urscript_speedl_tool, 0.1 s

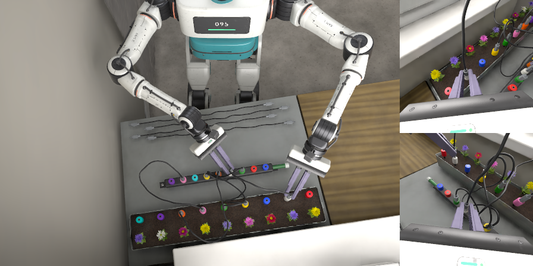R 27 1205 289, 49 70 -51, -73 0 -69, 14. L 238 1167 189, -32 70 -63, -89 0 46, 14. Base. Camera 2081, -6 94 34, 100 6 0

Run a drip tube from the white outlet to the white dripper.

speedl(in_tool([-0.042, 0.007, 0.037, 0.00, -0.11, 0.03]), a=5) # right
rq_move(255) # right
speedl(in_tool([-0.045, -0.002, 0.041, -0.02, -0.08, -0.01]), a=5) # left
rq_move(255) # left
set_base([0.000, 0.000, 0.00])
